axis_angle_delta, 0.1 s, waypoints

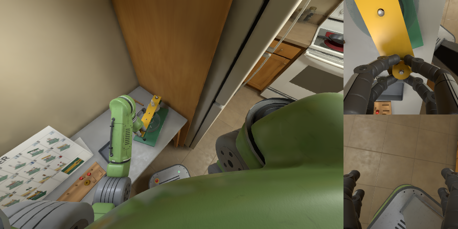R -172 -260 566, -40 -25 -88, -64 76 8, 126, tips 18 -74 147, 18 74 147, -18 74 147, -18 -74 147. L 394 71 1034, -1 0 -100, -85 -53 1, 5, tips 19 12 147, 18 -9 147, -18 -12 147, -18 12 147. Base. Head -20 60. Camera 93 -23 1661, 47 -17 -87, -34 -94 0

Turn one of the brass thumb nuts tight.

right position: 0.0 0.1 0.0; rotation: -0.08 -0.97 -0.22 0.5; index: 0.0 0.0 0.0; middle: 0.0 0.0 0.0; ring: 0.0 0.0 0.0
left position: -0.1 0.0 -0.1; rotation: -0.01 0.00 -1.00 52.0; gripper: 0.0; thumb: 0.0 -0.9 -0.4; index: 0.0 1.2 -0.6; middle: 0.0 1.2 -0.5; ring: 0.0 -1.3 -0.5
base: 0.0 0.0 0.0
head: 0.4 -0.4
